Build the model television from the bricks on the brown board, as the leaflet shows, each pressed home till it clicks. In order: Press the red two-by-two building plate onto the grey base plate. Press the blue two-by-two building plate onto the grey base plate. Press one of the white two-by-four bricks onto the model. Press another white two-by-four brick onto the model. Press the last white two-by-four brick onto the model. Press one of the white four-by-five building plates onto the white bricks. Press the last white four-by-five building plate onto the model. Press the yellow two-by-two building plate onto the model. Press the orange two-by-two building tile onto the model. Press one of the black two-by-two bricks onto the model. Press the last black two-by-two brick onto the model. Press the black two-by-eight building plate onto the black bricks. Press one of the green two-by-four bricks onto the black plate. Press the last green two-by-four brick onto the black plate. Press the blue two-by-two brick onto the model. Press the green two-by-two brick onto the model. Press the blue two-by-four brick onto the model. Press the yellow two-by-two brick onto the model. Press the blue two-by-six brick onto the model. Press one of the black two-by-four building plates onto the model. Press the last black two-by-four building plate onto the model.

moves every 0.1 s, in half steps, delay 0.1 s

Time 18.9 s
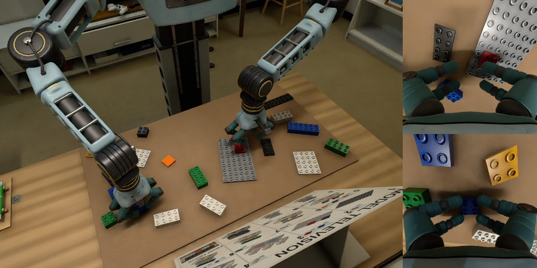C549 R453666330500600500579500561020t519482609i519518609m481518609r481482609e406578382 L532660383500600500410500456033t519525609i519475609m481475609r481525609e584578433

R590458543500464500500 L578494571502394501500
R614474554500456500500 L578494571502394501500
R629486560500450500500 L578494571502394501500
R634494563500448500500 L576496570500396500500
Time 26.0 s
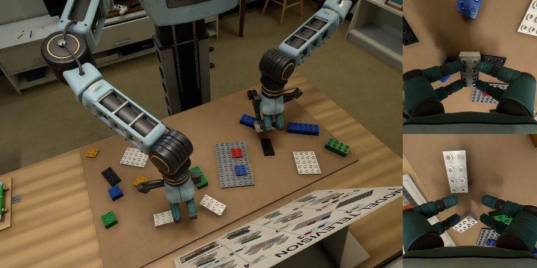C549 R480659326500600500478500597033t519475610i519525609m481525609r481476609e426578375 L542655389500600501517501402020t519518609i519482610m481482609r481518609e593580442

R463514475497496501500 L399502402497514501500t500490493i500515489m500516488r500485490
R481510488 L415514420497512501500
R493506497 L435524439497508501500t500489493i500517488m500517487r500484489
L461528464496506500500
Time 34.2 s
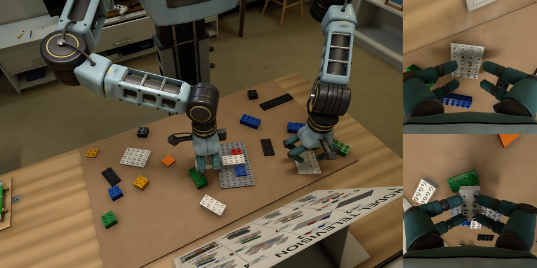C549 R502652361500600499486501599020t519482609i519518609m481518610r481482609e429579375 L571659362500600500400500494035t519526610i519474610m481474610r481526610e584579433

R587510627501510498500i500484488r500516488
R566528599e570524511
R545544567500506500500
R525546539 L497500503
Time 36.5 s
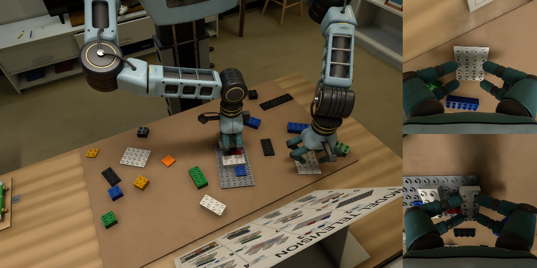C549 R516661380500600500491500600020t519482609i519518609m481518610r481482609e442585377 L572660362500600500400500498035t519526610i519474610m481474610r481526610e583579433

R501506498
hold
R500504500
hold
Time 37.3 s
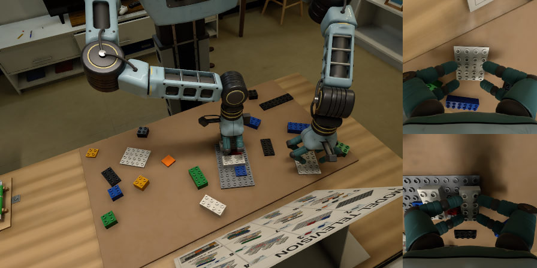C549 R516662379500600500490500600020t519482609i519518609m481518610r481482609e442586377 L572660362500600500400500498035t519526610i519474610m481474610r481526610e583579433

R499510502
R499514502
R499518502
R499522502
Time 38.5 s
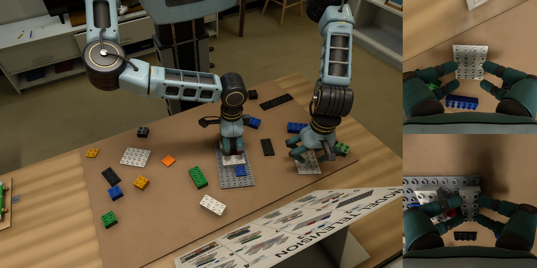C549 R516664379500600500490500600020t519482608i519518608m481518608r481482608e443586378 L572660362500600500400500498035t519526610i519474610m481474610r481526610e583579433

hold
R503502499 L499498502
hold
hold
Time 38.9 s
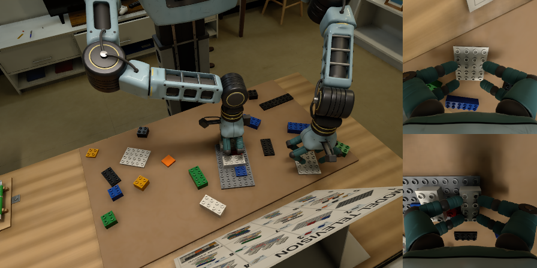C549 R517663379500600500490500600020t519483609i519519608m481519609r481483609e443586378 L572660362500600500400500498035t519526610i519474610m481474610r481526610e583579433

Rt500506497i500491495m500491495r500509495
R500502500t500500499i500500499m500501500r500500499
R500500500t500498500i500502500m500502500r500498500
R500498500t500495500i500505500m500505500r500495500
R500492500t500493501i500506501m500506501r500493501
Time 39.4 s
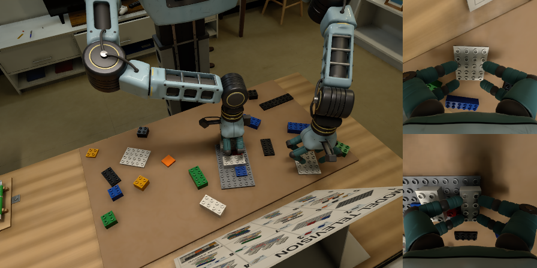C549 R517663379500600500490500600021t519482608i519520608m481519608r481482608e443586378 L572661362500600500400500498035t519526610i519474610m481474610r481526610e583579433

R498484499i500506501m500506501
R495474487500506500500i500503501m500503501
R489468465500514500500
R482468436500526500500
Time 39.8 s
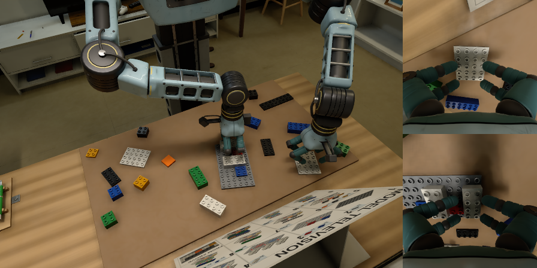C549 R517661377500600500492500600033t519476609i519525609m481525609r481476609e443585377 L572661362500600500400500497035t519526610i519474610m481474610r481526610e584579433

R476474409500534500500
R472480390500542500500
R466486376500548500500
R465490369500550500500
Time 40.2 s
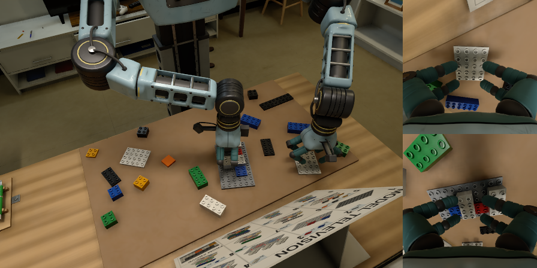C549 R513657363500600500511500599033t519476609i519525609m481525610r481476609e439583376 L572661362500600500400500498035t519526610i519474610m481474610r481526610e583579433

R466492367500550500500
R466494372498550499500
R468500377498548499500
R471510396497540501500
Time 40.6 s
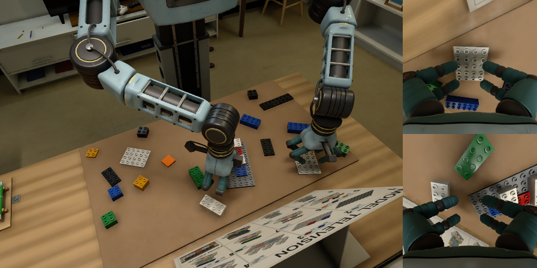C549 R506656339500600501542499591033t519476609i519525609m481525610r481476609e441581375 L572661362500600500400500498035t519526610i519474610m481474610r481526610e584579433

R477520418497532501500
R485526450497520501500
R491526474
R497518492
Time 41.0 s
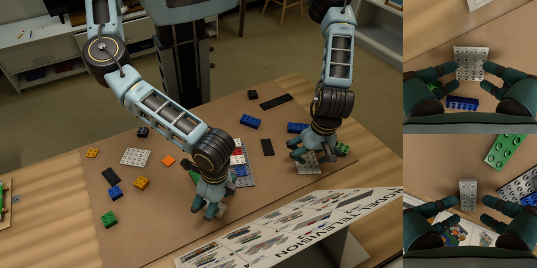C549 R503659328500600501554499584033t519476609i519525609m481525610r481476609e448582377 L572661362500600500400500498035t519526610i519474610m481474610r481526610e584579433

hold
hold
R498500504
hold
hold
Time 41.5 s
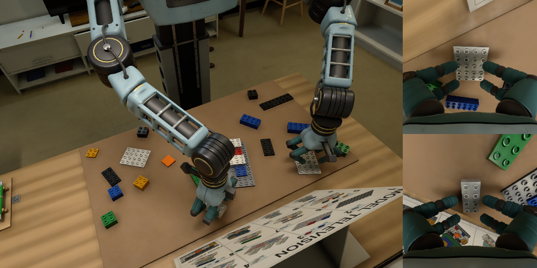C549 R503661327500600500554500584033t519476609i519525609m481525610r481476609e448582377 L572661362500600500400500498035t519526610i519474610m481474610r481526610e584579433

R495504507
R493510510
R491516511
R493518510
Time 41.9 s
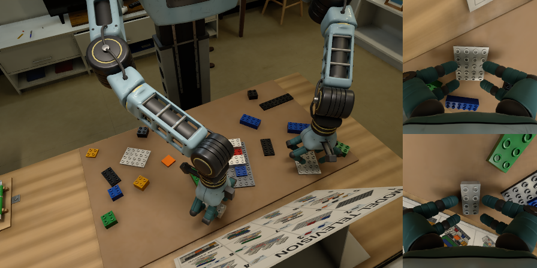C549 R502662328500600500554500584033t519476609i519525609m481525610r481476609e447583377 L572661362500600500400500498035t519526610i519474610m481474610r481526610e584579433

R495516507
R498512506
R498508504
hold
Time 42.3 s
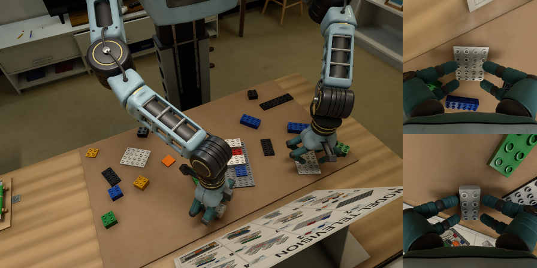C549 R502665329500600500554500584033t519476609i519525609m481525610r481476609e448584377 L572661362500600500400500498035t519526610i519474610m481474610r481526610e584579433

hold
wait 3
R498498504
R498496506
hold
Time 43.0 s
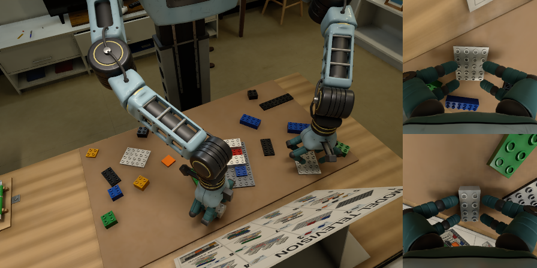C549 R502665329500600500554500584033t519476609i519525609m481525610r481476609e448584377 L572661362500600500400500498035t519526610i519474610m481474610r481526610e584579433

hold
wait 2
R499500502500498500500t500512500i500488500m500489500r500512500
R497500501
Rt500508500m500489500
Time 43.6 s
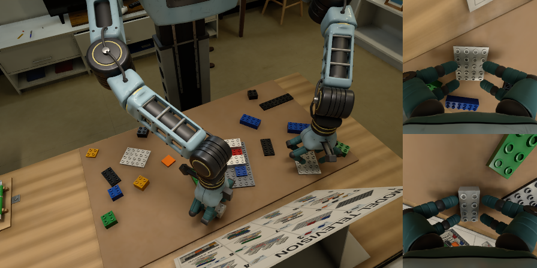C549 R502665329500600500554500584030t519477609i519524610m481524610r481477609e447584377 L572661362500600500400500498035t519526610i519474610m481474610r481526610e584579433

Rt500500498i500498497m500497497r500502497
Rt500500496i500497495
Rt500501496i500496495m500497495r500503495
hold
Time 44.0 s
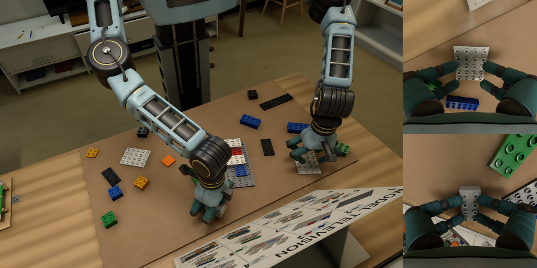C549 R502665329500600500554500584020t519482609i519518609m481518609r481482609e447584377 L572661362500600500400500498035t519526610i519474610m481474610r481526610e583579433

Rt500502499m500496497r500505497
R498490504t500503499i500495497m500495497
R502482505498498499500r500506497
R511472514498488499500t500504498i500494496m500494496r500507496
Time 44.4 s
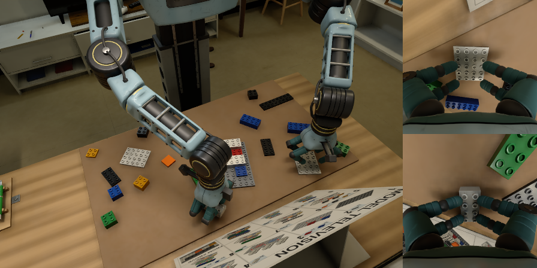C549 R502664329500600500553500585020t519482608i519518608m481518608r481482608e447584377 L572661362500600500400500498035t519526610i519474610m481474610r481526610e584579433

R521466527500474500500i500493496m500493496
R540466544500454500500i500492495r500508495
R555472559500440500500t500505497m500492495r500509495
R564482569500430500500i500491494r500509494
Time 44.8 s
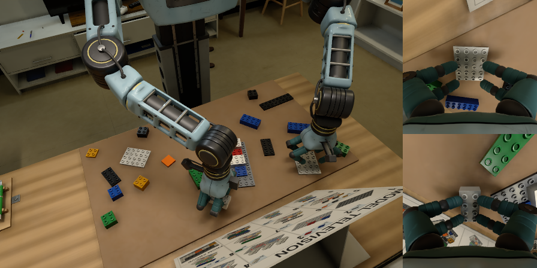C549 R507659334500600499534501594020t519482608i519518608m481518608r481482608e446582376 L572661362500600500400500498035t519526610i519474610m481474610r481526610e584579433

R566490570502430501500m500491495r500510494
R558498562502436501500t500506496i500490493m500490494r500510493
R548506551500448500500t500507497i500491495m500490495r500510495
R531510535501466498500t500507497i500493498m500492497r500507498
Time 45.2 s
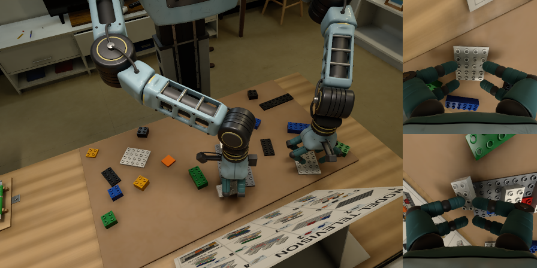C549 R517658343500600500502500600008t519486606i519510603m481510603r481491603e450582377 L572661362500600500400500498035t519526610i519474610m481474610r481526610e583579433

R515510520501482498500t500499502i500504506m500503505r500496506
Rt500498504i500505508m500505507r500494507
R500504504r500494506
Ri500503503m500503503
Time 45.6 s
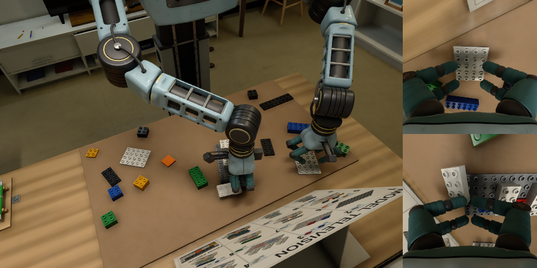C549 R520660346500600500491500600007t519488608i519511607m481510607r481490607e453583378 L572661362500600500400500498035t519526610i519474610m481474610r481526610e583579433

hold
Rt500498500i500503500m500503500r500497501
R497498501t500487501i500514501m500514501r500486501
R494496498t500484504i500516504m500516504r500484504
R490496493
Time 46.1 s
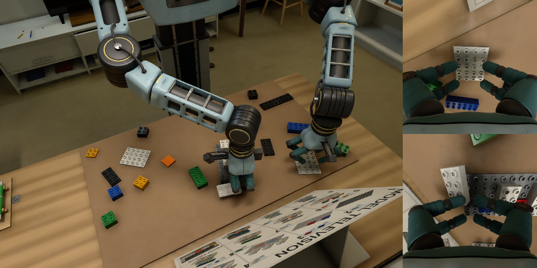C549 R520660346500600500491500600021t519481610i519518610m481518609r481482610e453583378 L572661362500600500400500498035t519526610i519474610m481474610r481526610e583579433

R487496490
R483496488
R480496485
R479494484
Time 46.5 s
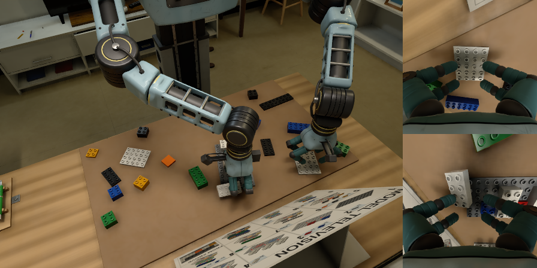C549 R518660345500600500491500600040t519472613i519528613m481528613r481472613e452583378 L572661362500600500400500498035t519526610i519474610m481474610r481526610e584579433

R477494482
R480494485
R484496487
R487498490
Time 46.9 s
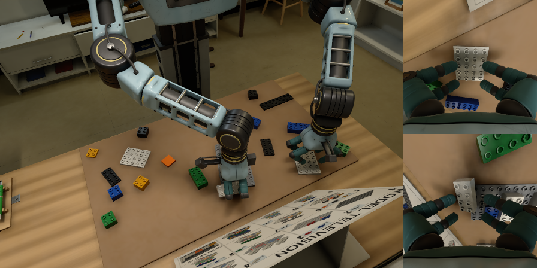C549 R515659341500600500491500600041t519471613i519528613m481528613r481472613e449582377 L572661362500600500400500498035t519526610i519474610m481474610r481526610e584579433

hold
R494504498
R496510500
R497518503
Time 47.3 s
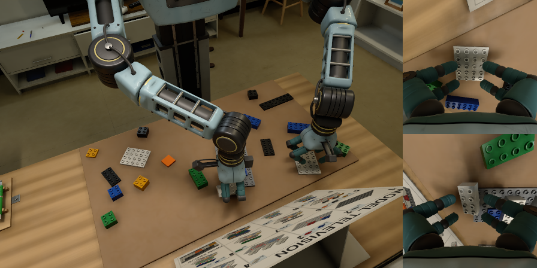C549 R513659340500600500491500600041t519471613i519528613m481528613r481472613e449582377 L572661362500600500400500498035t519526610i519474610m481474610r481526610e584579433

R498522504
R499522502
R499518502
R499512497
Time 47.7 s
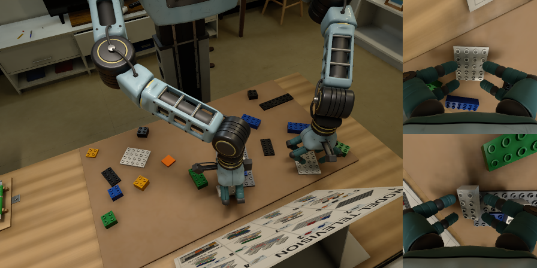C549 R513663340500600500491500600041t519471613i519528613m481528613r481472613e450584378 L572661362500600500400500498035t519526610i519474610m481474610r481526610e584579433

R499506493
R501502487
R500500485
R501498483
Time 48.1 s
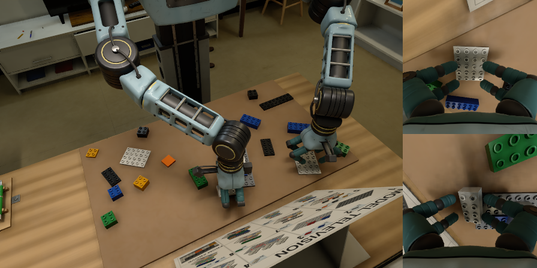C549 R513664339500600500491500600041t519471613i519528613m481528613r481472613e452584378 L572661362500600500400500498035t519526610i519474610m481474610r481526610e584579433

R502500481
R499502482
R499504487497500501500
R499506493
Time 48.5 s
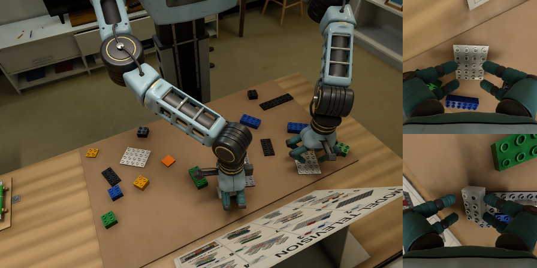C549 R514663337501600501490499599041t519471613i519528613m481530614r481472613e455584379 L572660362500600500400500498035t519526610i519474610m481474610r481526610e583579433

R497504501
R497504503m500498498
R497502503m500498498
Rm500498498
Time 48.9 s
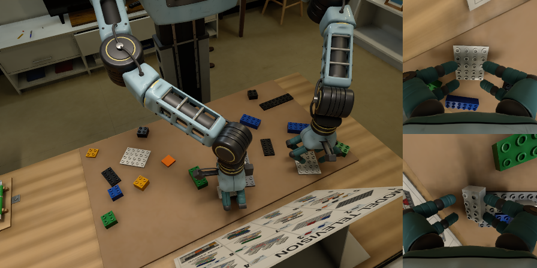C549 R514663337501600501489499599041t519471613i519528613m481530614r481472613e454584379 L572661362500600500400500498035t519526610i519474610m481474610r481526610e583579433

hold
hold
hold
R496502505499496502500m500499499r500501500
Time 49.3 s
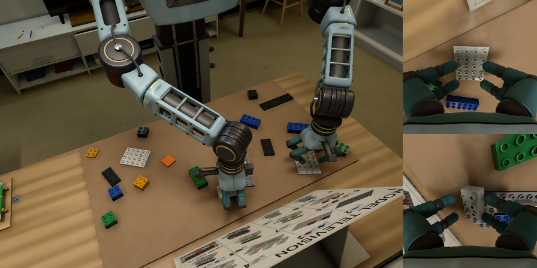C549 R514663337501600500490500599041t519471613i519528613m481528612r481472613e453584378 L572661362500600500400500498035t519526610i519474610m481474610r481526610e583579433

R496502509499492502500t500502499i500496499m500496499r500504499
R496502514506486502500t500503498i500494498m500495498r500506498
R495502515510484502500t500504498r500505498
R496504514516486503500t500500499i500501500m500502501r500498500
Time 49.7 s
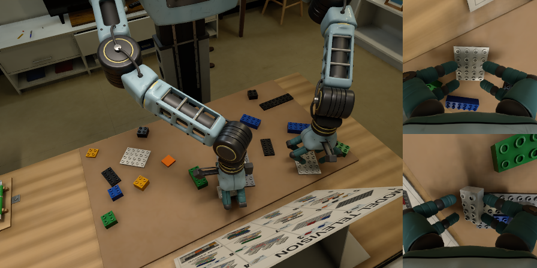C549 R513664338500600501486499599037t519473612i519526612m481526611r481474612e453584378 L572661362500600500400500498035t519526610i519474610m481474610r481526610e583579433

R498506510518490503500
R499508508520494504500
R499508508520496504500i500502500
R499504508514498502500
